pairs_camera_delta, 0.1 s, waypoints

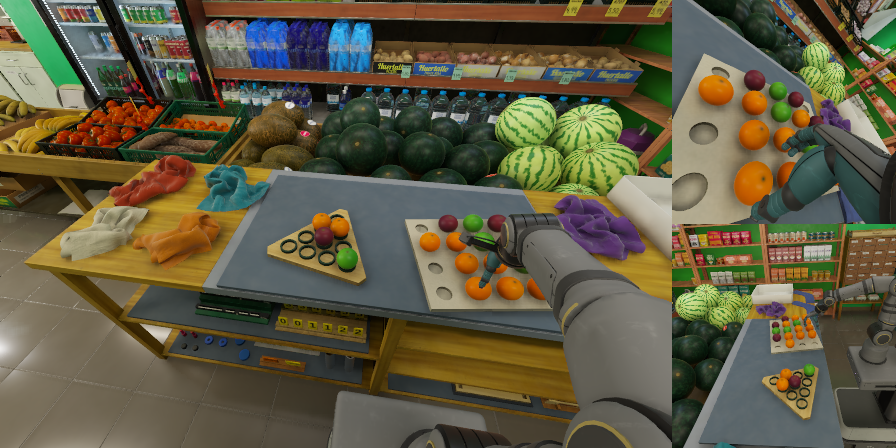R 339 107 577, -6 77 64, 65 -46 60, 71, tips 12 -3 105, 18 81 105, 3 81 105. Base. Camera 577, 0 -73 -69

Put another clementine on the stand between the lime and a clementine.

position x=-3 y=+39 z=+32 rotation rx=-0.1 ry=-0.5 rz=-0.1 grip=-13 thumb thumb_x=+0 thumb_y=+7 thumb_z=+0 index index_x=+0 index_y=-9 index_z=+0 middle middle_x=+0 middle_y=-8 middle_z=+0 | base forward=+0 left=+1 turn_left=+0.0
